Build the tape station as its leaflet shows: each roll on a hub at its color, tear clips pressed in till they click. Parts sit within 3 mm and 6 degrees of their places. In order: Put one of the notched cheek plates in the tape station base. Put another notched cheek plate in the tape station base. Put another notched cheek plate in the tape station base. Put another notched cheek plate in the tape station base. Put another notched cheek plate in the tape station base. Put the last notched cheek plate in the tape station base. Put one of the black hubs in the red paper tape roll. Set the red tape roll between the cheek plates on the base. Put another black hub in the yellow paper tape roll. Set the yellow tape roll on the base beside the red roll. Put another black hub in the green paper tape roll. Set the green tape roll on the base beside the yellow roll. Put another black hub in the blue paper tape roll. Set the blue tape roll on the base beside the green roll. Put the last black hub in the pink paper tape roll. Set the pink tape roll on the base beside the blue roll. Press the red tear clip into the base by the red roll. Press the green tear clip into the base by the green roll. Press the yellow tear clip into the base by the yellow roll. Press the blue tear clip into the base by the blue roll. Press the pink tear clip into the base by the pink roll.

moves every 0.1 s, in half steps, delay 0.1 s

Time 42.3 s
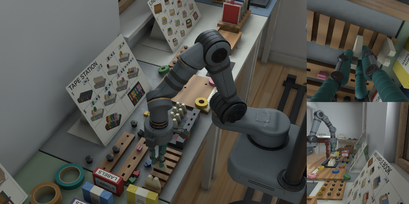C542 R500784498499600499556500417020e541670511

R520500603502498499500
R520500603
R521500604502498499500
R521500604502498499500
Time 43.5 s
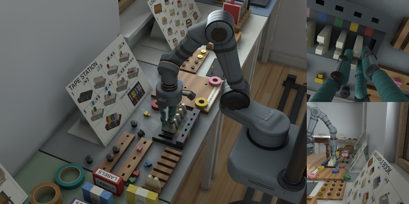C542 R509787541500600500558500419020e549670535

R500500500500498500500
R500502500
R500504500501498502500
R498508501
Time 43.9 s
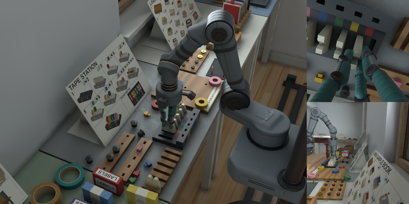C542 R508788541499600500559500419020e548671535

R500510500
R500512500
R500514500
R500516500
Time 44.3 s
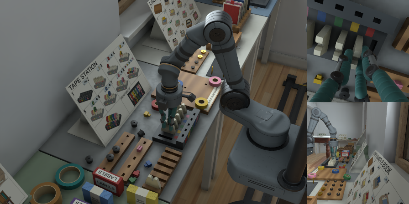C542 R508790541499600500559501419020e546671535

R500514500
R500508500
hold
hold
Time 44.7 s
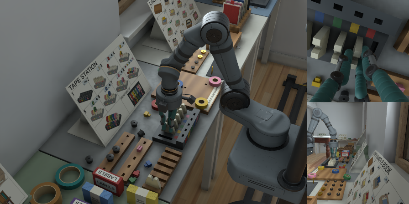C542 R508792541499600500559501419020e545672535

R499500498500500500510
R499500498500500500508
hold
R500496500
R500480500
